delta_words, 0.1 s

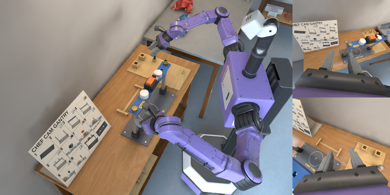R 43 1020 1196, -68 72 -12, -17 0 99, 50. L -8 863 584, -46 64 61, 80 0 61, 42. Camera 1269, 1 78 63, 100 -1 0

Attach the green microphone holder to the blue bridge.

R right 24 down 43 away 55 ccw 11 L right 0
